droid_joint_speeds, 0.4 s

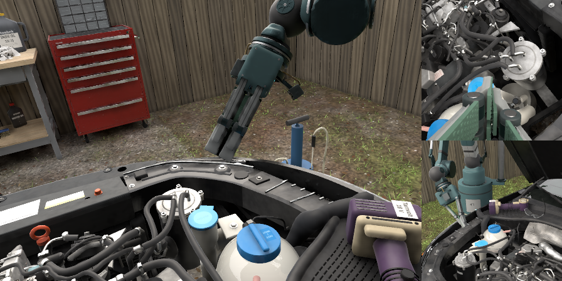R joints 8 23 151 35 72 -21, 739 66 952, 39 50 -78, 22 -87 -45, 0. Torso joints 171. Camera 534 613 1265, 34 -82 -45, -94 -34 -10

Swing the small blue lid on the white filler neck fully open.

[0.02, 0.24, 0.07, 0.12, 0.30, 0.96, 1.00, 0.000]
